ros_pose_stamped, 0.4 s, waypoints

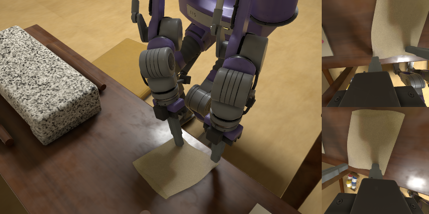R 432 249 17, 0 35 -94, 0 -94 -35, 0. L 412 358 33, 0 0 -100, 0 -100 0, 0. Camera 823 565 657, -50 -49 -71, -70 71 0
right_pose: {position: {x: 0.4316, y: 0.2494, z: 0.0174}, orientation: {x: -0.984, y: 0.001, z: -0.001, w: 0.176}}
right_gripper: {position: 0.0000}
left_pose: {position: {x: 0.4123, y: 0.3584, z: 0.0327}, orientation: {x: 1.000, y: -0.001, z: 0.000, w: 0.000}}
left_gripper: {position: 0.0000}

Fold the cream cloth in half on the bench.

right_pose: {position: {x: 0.4323, y: 0.2488, z: 0.0132}, orientation: {x: -0.985, y: 0.001, z: 0.000, w: 0.174}}
left_pose: {position: {x: 0.4123, y: 0.3605, z: 0.0424}, orientation: {x: 1.000, y: -0.002, z: 0.000, w: 0.000}}
